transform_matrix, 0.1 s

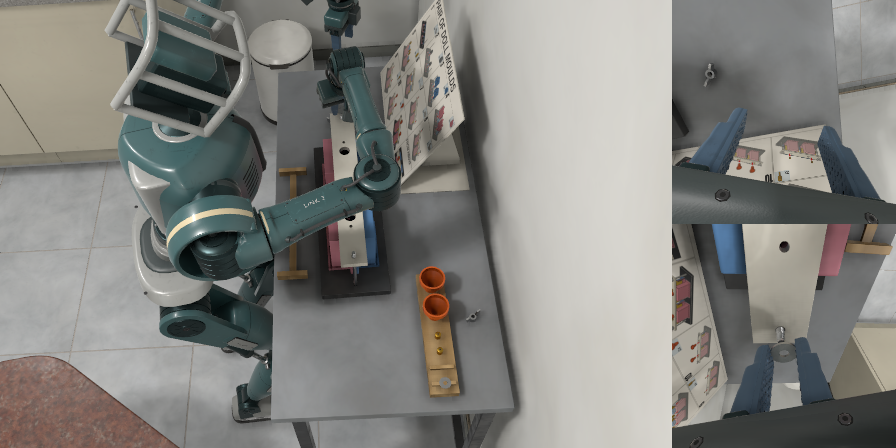R 371 186 187, -3 31 -95, -100 -8 0, 21. L 434 408 181, 0 0 -100, 60 80 0, 66. Base. Camera 149 -899 1378, 9 54 -84, 97 -24 -5
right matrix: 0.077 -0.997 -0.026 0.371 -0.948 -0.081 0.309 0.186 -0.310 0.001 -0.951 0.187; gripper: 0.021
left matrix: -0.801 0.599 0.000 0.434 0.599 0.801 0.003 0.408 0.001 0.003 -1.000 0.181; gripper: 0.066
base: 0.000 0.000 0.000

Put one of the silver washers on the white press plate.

right matrix: 0.077 -0.997 -0.026 0.372 -0.948 -0.081 0.309 0.185 -0.310 0.001 -0.951 0.184; gripper: 0.000
